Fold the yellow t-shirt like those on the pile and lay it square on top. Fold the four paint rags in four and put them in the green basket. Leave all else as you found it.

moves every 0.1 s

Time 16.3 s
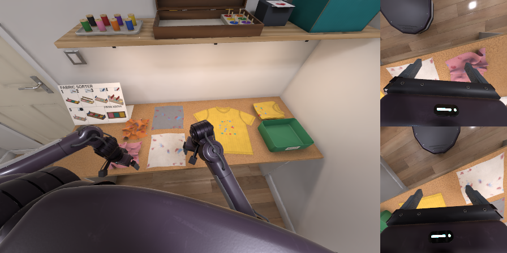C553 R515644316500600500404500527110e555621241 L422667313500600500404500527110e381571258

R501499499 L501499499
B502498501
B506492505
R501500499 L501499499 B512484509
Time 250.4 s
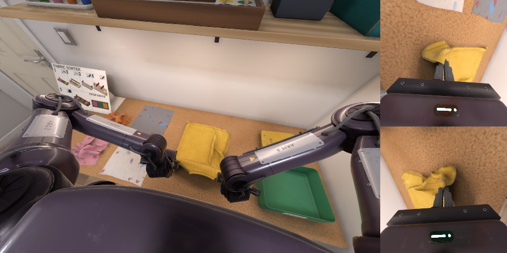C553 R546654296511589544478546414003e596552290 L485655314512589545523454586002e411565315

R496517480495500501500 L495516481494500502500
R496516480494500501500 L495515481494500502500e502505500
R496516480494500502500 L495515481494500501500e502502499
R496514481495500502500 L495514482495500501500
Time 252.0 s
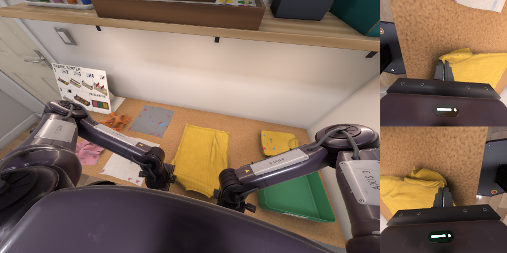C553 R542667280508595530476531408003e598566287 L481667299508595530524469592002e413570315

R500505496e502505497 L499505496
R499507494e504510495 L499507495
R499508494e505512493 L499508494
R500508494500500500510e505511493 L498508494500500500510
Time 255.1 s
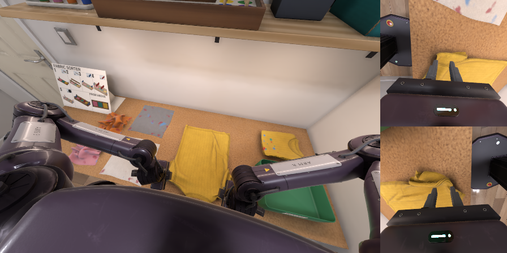C553 R545659278501597524465523409035e610564279 L477659299510597521511477597029e403566309

R516482514499509508500 L491482516495488492500
R517484517499510509500e536476460 L490483517495487492508
R518486519500511509500e531478460 L489487517495486493500
R520490521500511507500 L488492517496486494500
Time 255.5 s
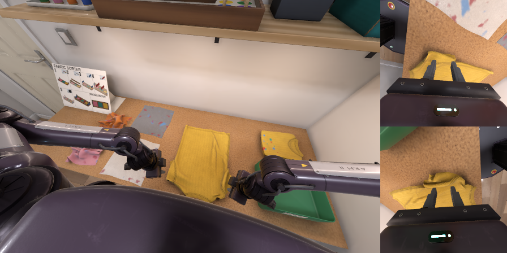C553 R553653286492597524448516416035e625554262 L472653307518597517488485598037e390557297

R521492524500512505500 L487495517497487495500
R522493527501513505500 L487496517497487496500
R523494529501513504500 L487497517497487497500
R524494531500513504500 L486497516497487497500
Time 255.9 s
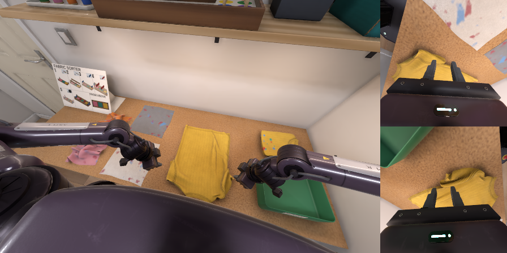C553 R563650299490596526432513428035e631551251 L466651315520597516468491594037e385554289

R525495535500513504500 L486497517497487497503
R526496536501513504500e501494498 L486498516497487497500
R525497535501512503500 L486499515498488498500e497497494
R523496533500510503500 L487498513498489498500
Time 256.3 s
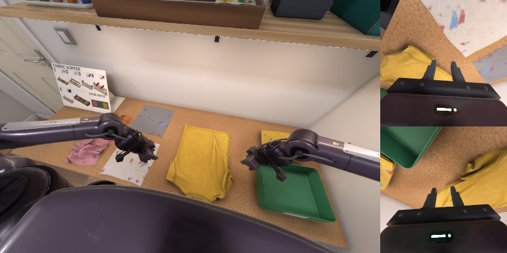C553 R574648315490595528419509442035e631548250 L460650322521597516451497587037e383552284

R519497528500508503500 L490499511498491498500
R515500522500507502500 L492500507499494498500
R510499515501505501500 L495499504500496499500
R506499508501503501500 L497499502500497500500
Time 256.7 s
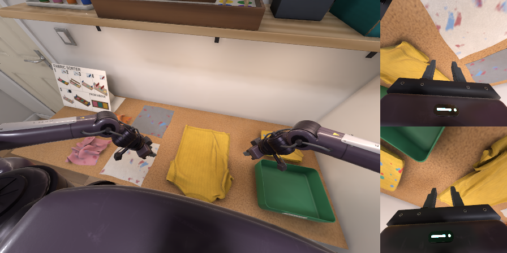C553 R580648323490595529414506450035e630548252 L457650325522596516443499582040e382551282

R503500503
R501500500 L500499500
hold
hold
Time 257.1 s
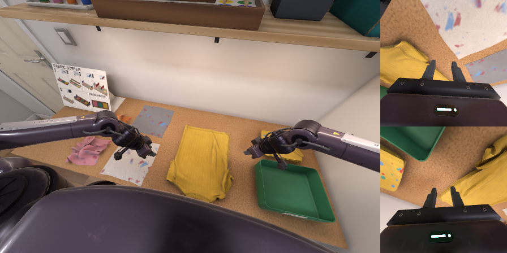C553 R580648324489595529413506451035e630548252 L457650326521596516442499582040e382551282

B500501499
B500501491
B499500477
B498500461
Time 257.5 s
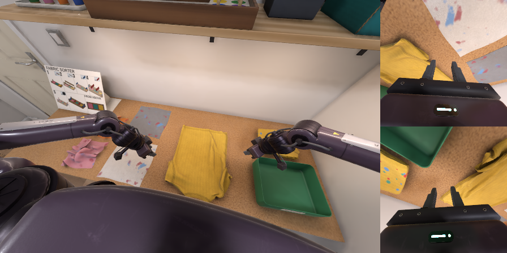C553 R581648324490595529413506451035e631548254 L457650325522596516442500582040e382551280

R502499498500500500500 L501499498500500500500 B498501448
B498501438
B497501433
B497501433
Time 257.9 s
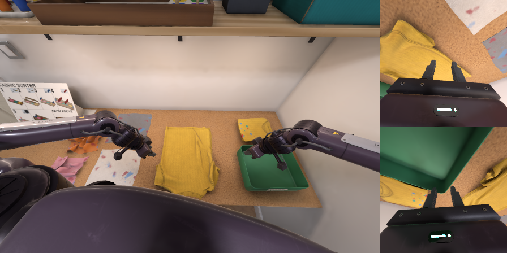C553 R580648324490595529413506451035e630548255 L457650325522596516442500582040e380551279

B498501437
B498501445
B498501456
B499500471
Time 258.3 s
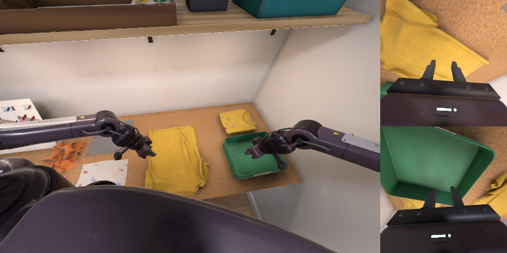C553 R580648324490595529413506450035e630548253 L457650326522596516442500582040e381551281

B500500487
hold
R499500500
hold
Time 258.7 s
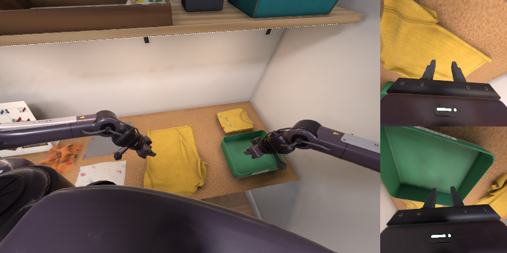C553 R580648324490595529413506450035e630548252 L457650325522596516442500582040e382551282

hold
hold
R499499498 L500499499500499500500
R496499497 L500499499500498500500
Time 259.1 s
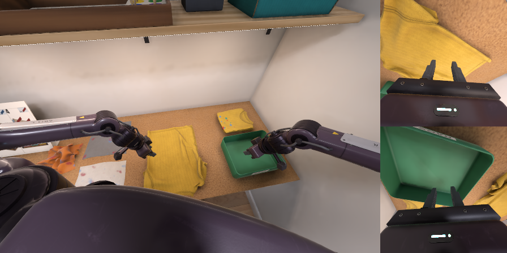C553 R580648324490595529413506450035e630548252 L457650326522596516441500581040e382551282

R492499495500501500500 L500498499500496500500
R489499494499502501500 L500497499500494500500
R485499492499502501500 L500497499500492499500
R481499490499502501500 L500497499500491499500
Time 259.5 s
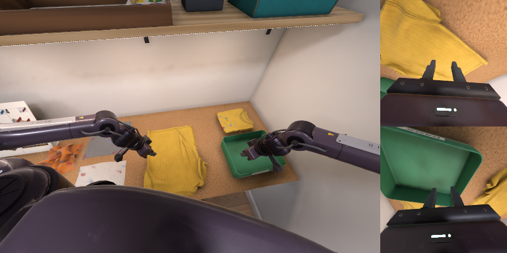C553 R574648321489595528412504453035e630549253 L457649326521596518433500575040e382551282

R477499489499503501500 L500497499500489499500
R475499488499503501500 L500497500500487499497
R474500488499503501500 L500497500500485499500
R474500488499504502500 L501497500500485499500
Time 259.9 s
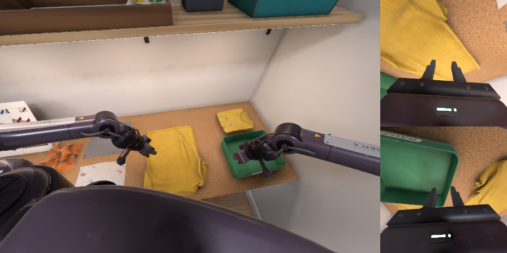C553 R563648316489596527410502457035e627550258 L457648326518596522419502559039e382551282

R475499489499504502500e492500516 L501498500500485499500
R477499489498504502500 L501498500500485499500
R479499490498503501500 L500499500500486500500
R480499491499503501500 L500499500500486500500
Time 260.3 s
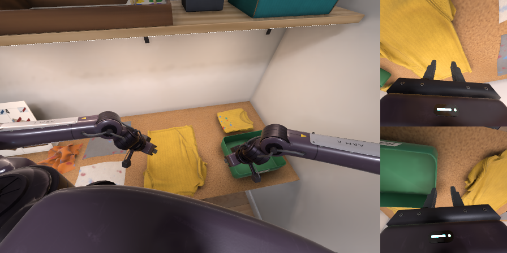C553 R553648312488596526407499462035e624551265 L457648326514596525408503539037e382551283

R481500493499504502500 L501499501500485499500
R483500494498504502500 L501499501500486499497
R484499495499503501500 L502499501501488499500
R486500496499503500500 L503500503501490500500
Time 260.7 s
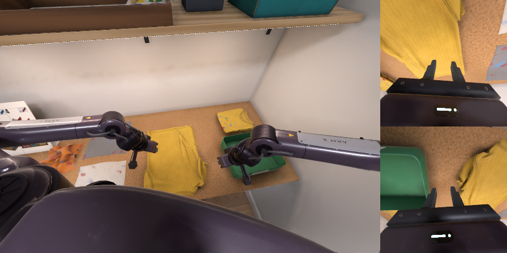C553 R546648311488596525406497467035e620553271 L457648327510596528402504522037e384552286

R487501497499503500500 L505501505500493501500
R487501498499502500500 L508501509500495501500
R487502498499502499500 L512502513501495500500
R488503498500503499500e486501514 L515503515501495500500e518503527
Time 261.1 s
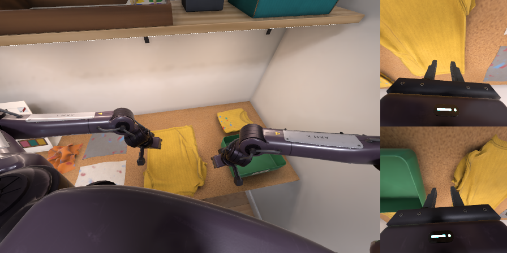C553 R539649310490597523404497471035e614555277 L461649332507595529401503511034e388554294

R488504498500503499500 L518504518500495501500e523505532
R488505498499502499500 L520505522500495501500e525506532
R489505499499502500500 L523507523500495501500
R489506499500503500500 L526506526501495501500
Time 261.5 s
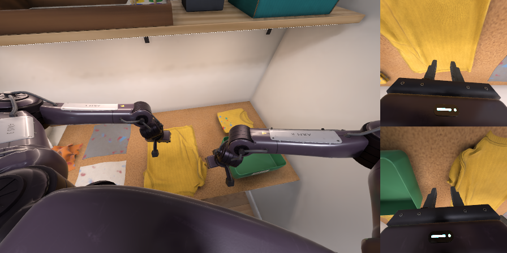C553 R534651310492597523403497475035e608556282 L471652343503596529400502503034e399557307

R490507499500503499500 L528507528501495501500
R491507500499502499500 L529508530500495500500
R491507502499502499500 L531509532500495500500
R492508502499503499500 L533508534501495501500e545507524
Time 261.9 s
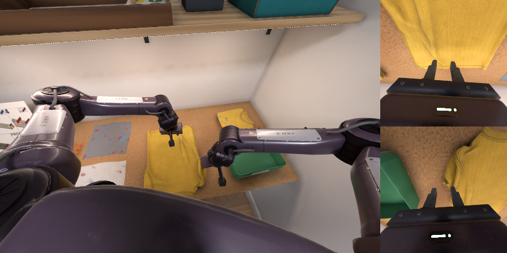C553 R529655310494597522402499479035e602559286 L484656357500596530400501495034e415561318

R494508503500503499500 L534509535501495501500
R496508503500502500500 L533509535501495500500
R497507502499502500500 L530508531501495500500
R497506503 L526507527501496500500
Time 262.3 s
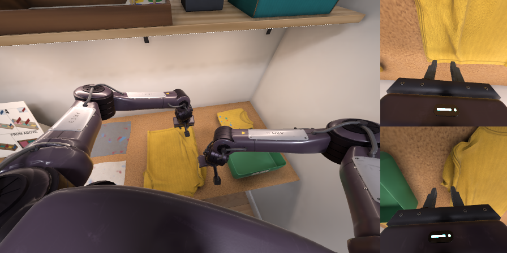C553 R527658312496598521402499483035e598562288 L498660372497595530401500488034e434565325

R497504503500502499500 L521505522501498500500
R499503502 L516504517501498500500
R499502501 L511502511
R500502500 L506501506
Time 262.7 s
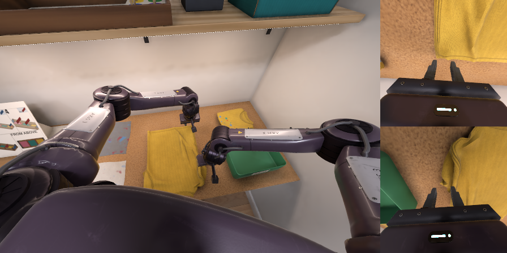C553 R526660313497598521401500484035e596563288 L505662379496595530401500485034e445567327

Le510498501
L500499499
L500499499
R500499499
hold
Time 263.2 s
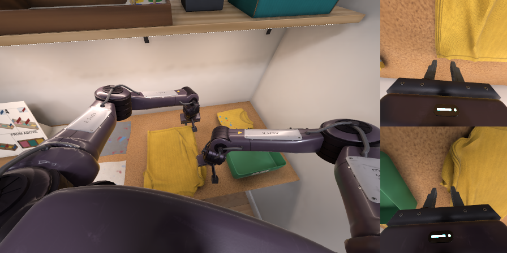C553 R526660313497598521401500484035e596563289 L505663379496595531401500485034e446567327

hold
hold
R501499499
hold
R500499499
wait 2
R500501499 L500500499
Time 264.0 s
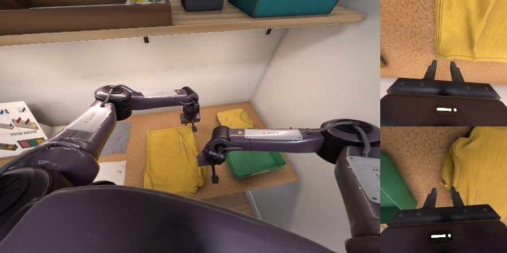C553 R526660313497598521401500484035e596563289 L505663379496595531401501485034e446567327

R500503499 L500502499
R500506499 L501505499
R500509499 L501507499
R500513499e497505500 L501511499
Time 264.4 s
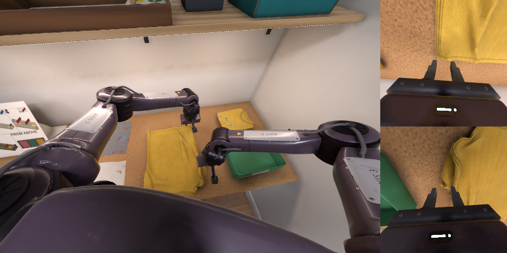C553 R526663313497598521401500484035e596565288 L505665379496595531401501485034e447568327

R500517499e496507500 L501514499
R500518499e496510499 L502514499
R500517499e497509499 L501513500
R499514499e497506500 L501512500
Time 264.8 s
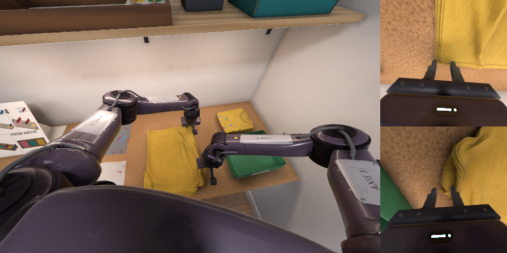C553 R526671314497598521401500484035e594568288 L506672380496595531401500485034e450571326

R500511499 L501509499
R500507499 L501505499500499500497
R500504499 L500503499500499500509
L500503499500500500500
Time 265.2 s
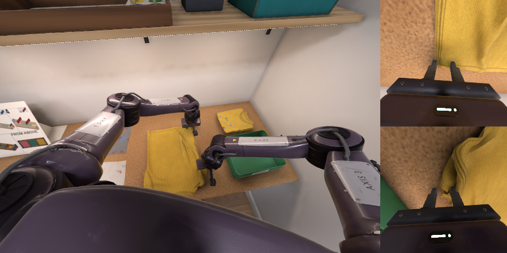C553 R526674314497598521401500484034e593570289 L506674380495595531401500484034e452573326

hold
hold
hold
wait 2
R500503499500501500494 L500503499500500500495
